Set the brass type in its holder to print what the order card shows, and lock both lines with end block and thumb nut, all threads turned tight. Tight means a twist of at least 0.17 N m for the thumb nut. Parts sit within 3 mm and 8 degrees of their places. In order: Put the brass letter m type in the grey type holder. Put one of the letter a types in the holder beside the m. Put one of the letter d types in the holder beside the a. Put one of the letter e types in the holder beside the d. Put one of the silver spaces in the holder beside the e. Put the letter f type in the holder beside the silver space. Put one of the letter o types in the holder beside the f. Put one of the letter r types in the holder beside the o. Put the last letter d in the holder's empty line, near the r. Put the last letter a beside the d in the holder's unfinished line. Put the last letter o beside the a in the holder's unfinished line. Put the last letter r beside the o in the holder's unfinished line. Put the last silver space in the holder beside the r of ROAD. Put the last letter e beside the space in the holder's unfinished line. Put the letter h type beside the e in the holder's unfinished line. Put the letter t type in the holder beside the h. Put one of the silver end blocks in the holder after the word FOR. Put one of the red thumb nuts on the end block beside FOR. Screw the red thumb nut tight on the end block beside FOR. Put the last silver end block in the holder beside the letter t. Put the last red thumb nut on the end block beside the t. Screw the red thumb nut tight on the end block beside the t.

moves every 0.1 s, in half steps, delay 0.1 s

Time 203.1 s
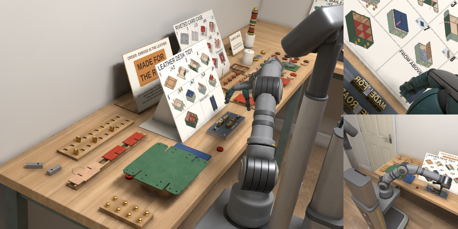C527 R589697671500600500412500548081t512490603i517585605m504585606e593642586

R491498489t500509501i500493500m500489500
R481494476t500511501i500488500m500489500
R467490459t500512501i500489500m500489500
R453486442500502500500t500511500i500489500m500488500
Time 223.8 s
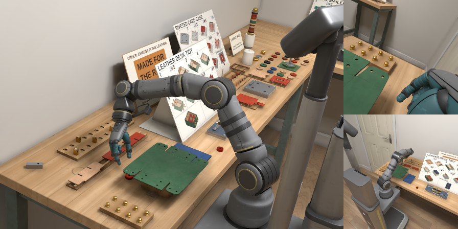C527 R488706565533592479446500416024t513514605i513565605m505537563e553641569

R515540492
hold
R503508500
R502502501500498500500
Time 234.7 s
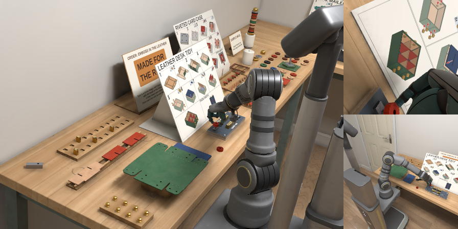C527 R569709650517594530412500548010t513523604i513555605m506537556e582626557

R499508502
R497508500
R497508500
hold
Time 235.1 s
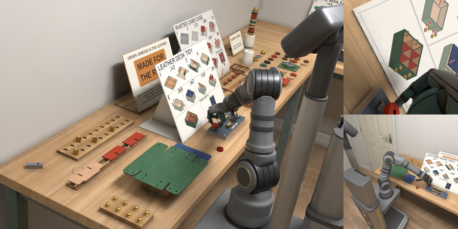C527 R569710650517594530412500548010t513523604i513555605m506537556e582626558

R500506500
hold
hold
Rt500506499
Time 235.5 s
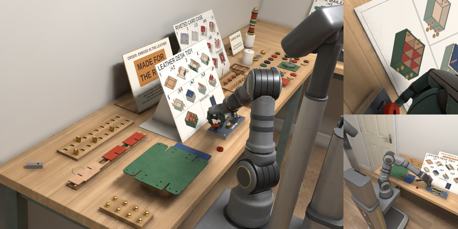C527 R569711650517594530412500548011t513523604i513554605m506537556e582626558

R499502502t500507498i501494498
Rt500508498i501493498m500500499
Rt500509498i501492498m500500498
Rt500507499i501493499
Rt500502500i500498500m500500501
R500500500t500499500i500501500
Rt500499500i500502500
Rt500498500i500502500
Rt500498500i500502500
R499498502499500502500t500494500i500506500m500500501
R502498501489500507500t500494500i500507500m500500502e504502514
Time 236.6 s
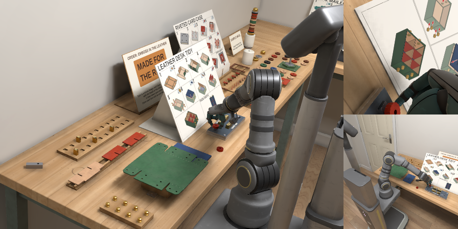C527 R569711650517594530412500548014t512521605i513557605m506537556e582626558

R506498502478500513500m500500505
R509498502467500517500i500503500
R510498503463500519500m500500504
R510498503462500520500
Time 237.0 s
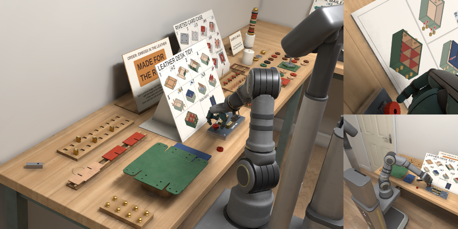C527 R569711650511597522412500548023t512515605i512564605m506537560e582627562

R512500502465500520500
R509500502474500515500
hold
hold
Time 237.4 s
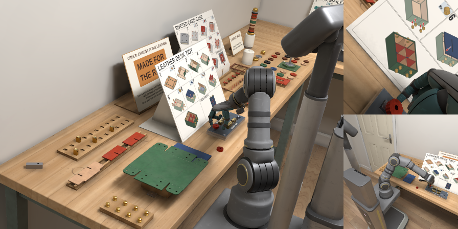C527 R571711650501600502412500548023t512515605i512564605m506537562e581630569

hold
hold
R512500508
R525500514
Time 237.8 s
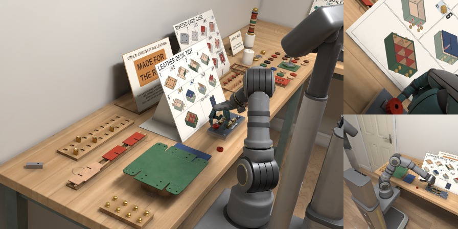C527 R571711650500600500412500548023t512515605i512564605m506537562e581631570

R536500510
R540500500
R533500483
R525500471i501497500
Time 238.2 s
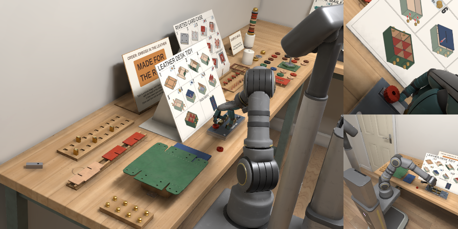C527 R576711651500600500412500548024t512515605i512566606m506537562e582632572

R507500464i501497500
R491500461
R475500468
R464500480i502500500
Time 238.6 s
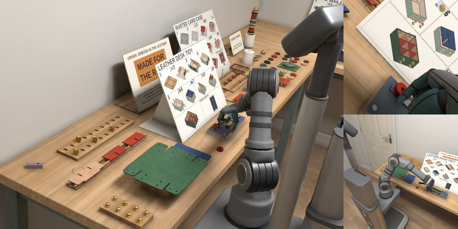C527 R578711646500600500413500549022t512515605i512561605m506537562e583630569

R459500499i501503500
R461500515
R471500528i500507500
R486500538i499510501
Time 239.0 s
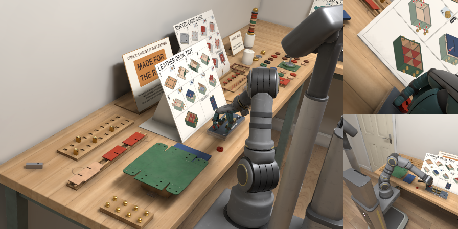C527 R573711644500600500412500548019t512515605i515556604m506537562e583629566

R505500541i499512501
R523500541i498512501
R534502521i498504500
R536500504i498500500
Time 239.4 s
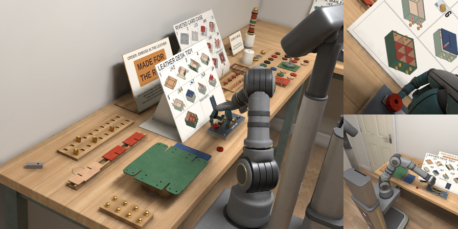C527 R573711650500600499412500548026t512515605i514570605m506537562e581631571

R531500485i498497500
R522500474i498496500
R507500464i499494500
R493500462i501492500
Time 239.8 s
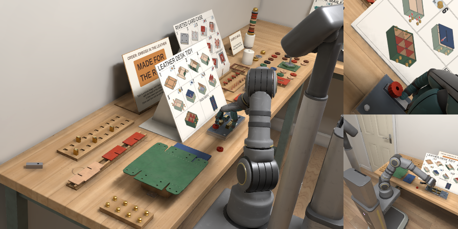C527 R578711649500600500413500548027t512514605i510572605m506537562e583631571

R474500465i502492500
R458500475i502495500
R457500498
R461502515
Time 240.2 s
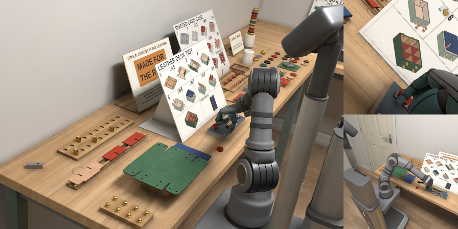C527 R575711644500600500413500549021t512514605i513559605m506537562e583629566

R471502528i500506501
R485502537i499511502
R504500542i498516502
R522502542i498518502
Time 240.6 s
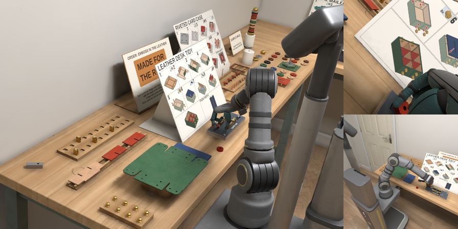C527 R571711646499600499412500547017t512515605i516552604m506537562e582630568

R536500535i496522502
R544502529i494524502
R544502516i491524501
R537504505i488521499
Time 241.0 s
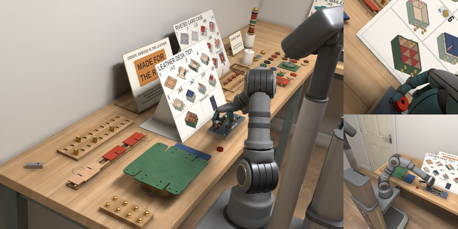C527 R574711646499600498411500545022t512515605i522561605m506537562e582631571

R519504496i485516498
R503504490i483510497
R485502490i482505498
R474502499i484501498
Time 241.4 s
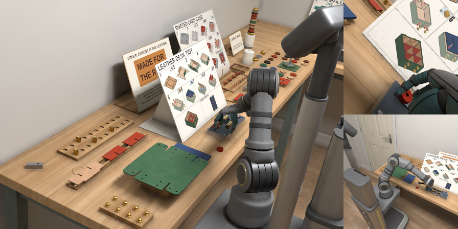C527 R577711644499600499411499545029t512514605i518574605m506537562e584630569

R468500513i487499499
R468502525i489499498
R479502537
R492502543i492501498
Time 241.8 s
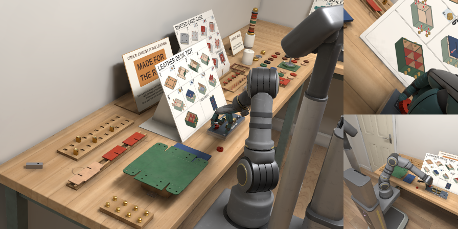C527 R572711644499600500412500547026t512514605i510570605m506537562e583629567

R508500541i493497499
R520500530i498494500
R528500516i501494500
R534500503i502495500
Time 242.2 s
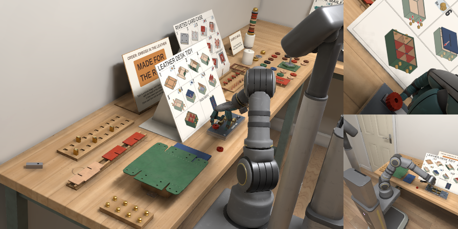C527 R573711650500600500412500548026t512514605i511569605m506537562e582631571

R532500487
R523500473i502496500
R507498464i502496500
R491498461
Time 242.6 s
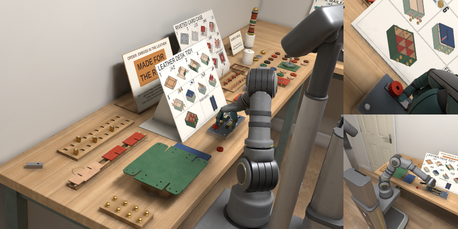C527 R578711649500600500413500548025t512514605i511567605m506537562e583631571

R475500468i502497500
R464502480
R459502499i501503500
R461502515
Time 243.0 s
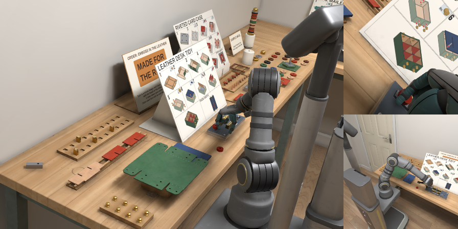C527 R575711644500600500412500548021t512515605i513559605m506537562e584629567

R473500529i500507501
R486500538i499510501
R505500541i499511501
R523500538i497510501
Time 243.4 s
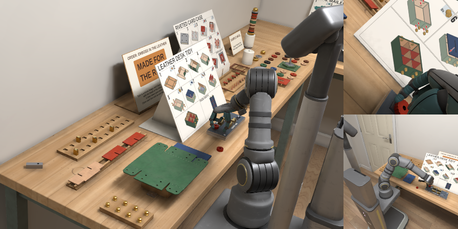C527 R571711647500600500412500547023t512515605i516564605m506537562e582630568

R534500521i497503500
R536500504i498499500
R525500498i498497500
Ri499496500
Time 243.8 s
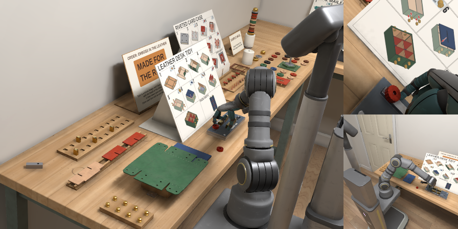C527 R576711651500600500412500548027t512515605i512570606m506537562e583632572

R504500498i500495500
Ri501495500
Ri501497500
hold
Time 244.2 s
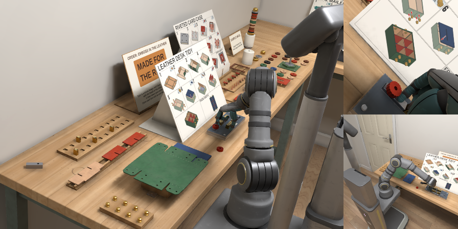C527 R577711650500600500412500548024t512514605i512565606m506537562e583632572

R500500497
R501498493
R502498488
R503498487i501500500
R503498484
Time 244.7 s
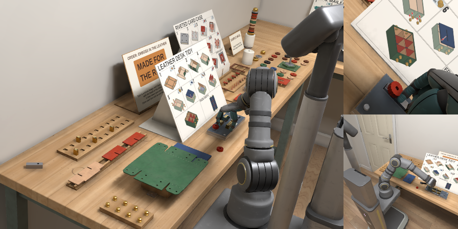C527 R578711649500600500412500548024t512514605i512565606m506537562e583631571

R501500483i502499499
R496500483i502498499
R490500484
R489500485
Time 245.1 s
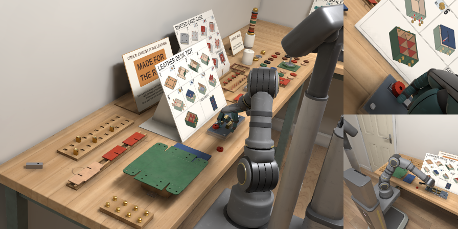C527 R578711647500600500413500549023t512514605i513562604m506537562e584630570

R488500487i501503501
R486500488
R484500491i501505501
R481500494i501506501
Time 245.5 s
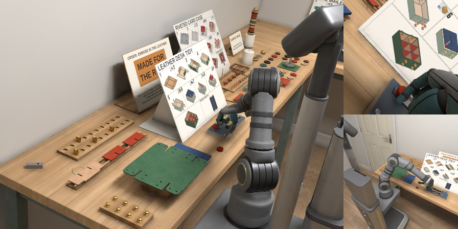C527 R577711645500600500412500548022t512515605i513560605m506537562e584629568

R481502497i500507501
R480502499i500508501
R481502504i499510501
R481500510i499511501
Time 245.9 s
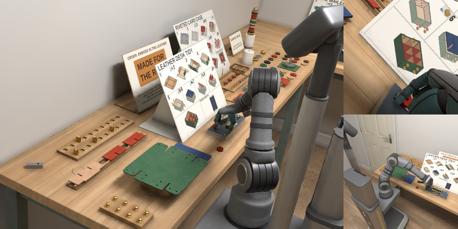C527 R575711644500600500412500548021t512515605i514559605m506537562e584629567

R483500514i498512501
R486500517i498513501
R490500518
R494500519
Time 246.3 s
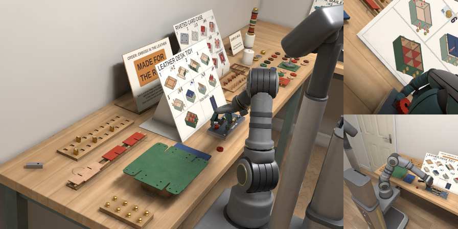C527 R572711645500600500412500548026t512515605i514569606m506537562e583629567

R499500517i498501499
R500500516i499496499
R503500515i500493500
R507500514i500493500
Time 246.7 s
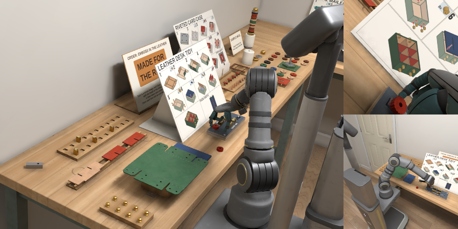C527 R572711648500600500412500548027t512514605i512571605m506537562e582630569

R511500512i500493500
R514500512i500492499
R514500509
R515500504i501492499
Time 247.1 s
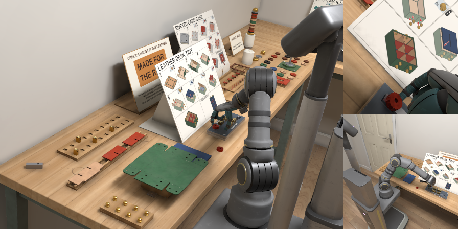C527 R573711650500600500412500548026t512514605i512568605m506537562e582631571

R516500500i501492499
R517500496i501491499
R516500493
R516500490i502491500
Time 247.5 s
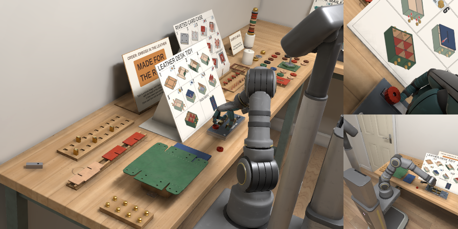C527 R575711650500600500412500548025t512514605i512567605m506537562e583632572

R512500486i502491500
R507500485
R504500483
R501500483i501499500
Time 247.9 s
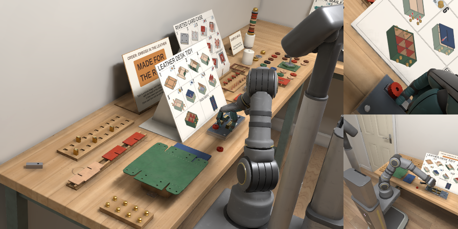C527 R578711649500600500413500548021t512514605i513559605m506537562e583631571

R499500483i501501500
R494500485i501503500
R493500486i500504500
R492500488i500505500
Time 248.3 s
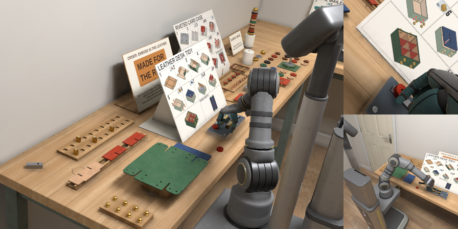C527 R578711646500600500412500548021t512515605i514559605m506537562e584630569

R488500490i500506501
R485500493i500506501
R483500496i499507501
R481500497i499508501
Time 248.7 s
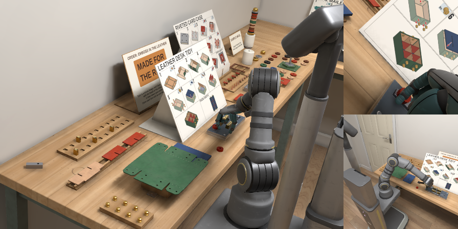C527 R576711644500600500412500548021t512515605i514560605m506537562e584629567

R480500502i499509501
R481500504i499511501
R481502510i499512501
R483502514i498514500
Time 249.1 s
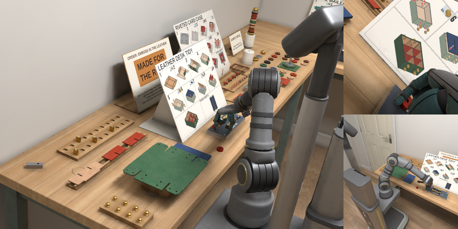C527 R574711644500600500412500548020t512515605i514558605m506537562e583629567

R486502517i497515500
R492500519
R497500519
R500498518
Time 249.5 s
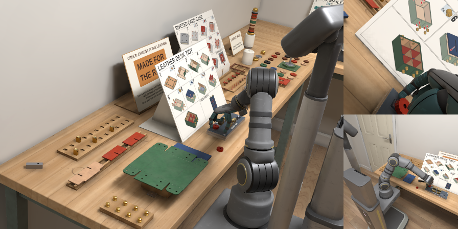C527 R572712646500600500412500548028t512515605i512573605m506537562e583630568

R500500516i500494500
R503500515i501492500
R505500512i501492500
R511500512i501493500
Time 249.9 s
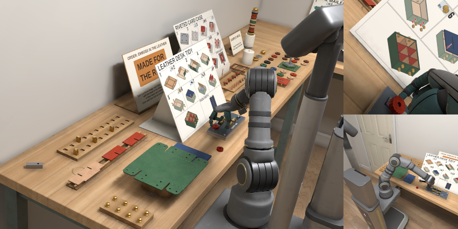C527 R572712649500600500412500548026t512514605i512570605m506537562e582631570

R515500510i501493500
R515500507i501493500
R516500503i501492500
R516500500i501491499
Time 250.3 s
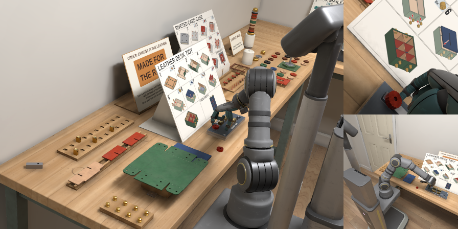C527 R574712650500600500412500548026t512514605i513569606m506537562e582631571

R518500497i501490499
R518500494
R515500489i501490499
R509500486i502491499
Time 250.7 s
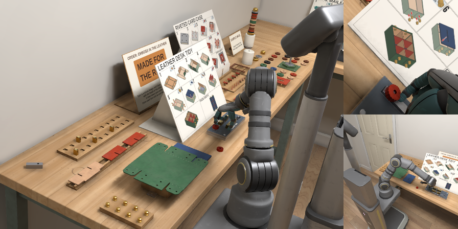C527 R576712650500600500413500548024t512514605i512565605m506537562e583632572

R506498484i502493499
R504500483
R501500483i501499500
R497502485i501502501
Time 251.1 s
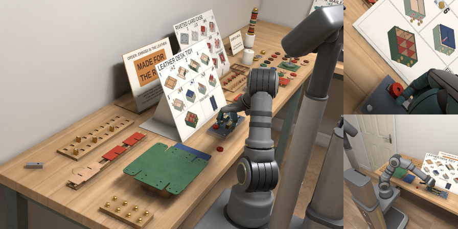C527 R578711648500600500412500548020t512515605i513557604m506537562e584631570

R496500486i500504501
R493500486i499506501
R490500487i499507501
R488500490i499507501
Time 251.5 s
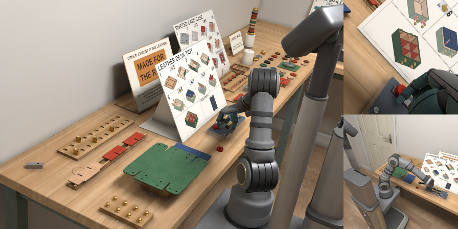C527 R578712646500600500412500548021t512515605i513559605m506537562e584630569

R482500493i500507501
R481500497i500508500
R480500499i500509500
R480500502i499510500
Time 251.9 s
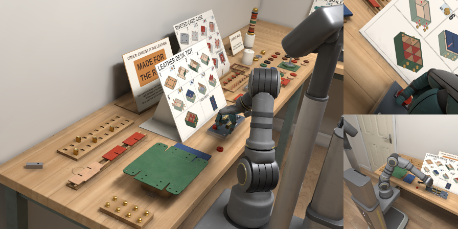C527 R576711644500600500412500548021t512515605i513559605m506537562e584629567

R481500504i499512501
R481500510i498514501
R483500514i498515501
R487502518i497516500
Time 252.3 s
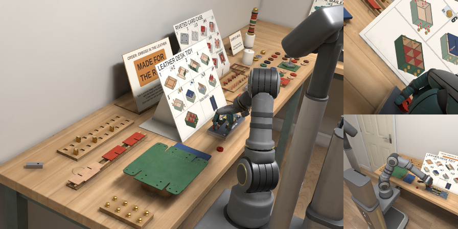C527 R573711644500600500412500548022t512515605i514561605m506537562e583629567

R493500520
R497500519
R499500517i499497500
R500500516i501492500
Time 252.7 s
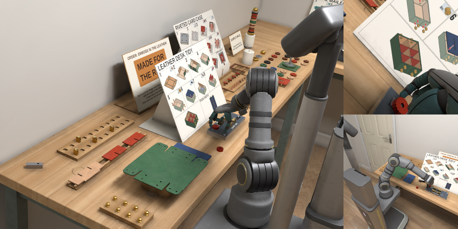C527 R572712647500600500412500548029t512515605i511575605m506537562e583630568

R503500515i501491500
R508500512i501493500
R512500510i501493500
R514500509i501493500
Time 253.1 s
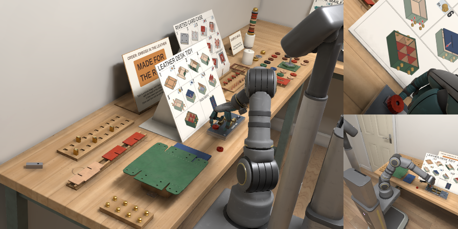C527 R572712649500600500412500548026t512514605i512569605m506537562e582631570

R515500507i501492500
R516500503i501492500
R517500499i501491500
R517500496i501490499
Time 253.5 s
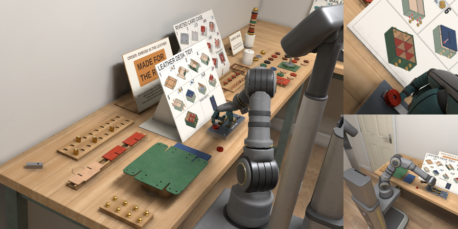C527 R574712650500600500412500548026t512514605i513568606m506537562e583632572

R516500493
R515500489i501489499
R512500486
R507500482i502491499
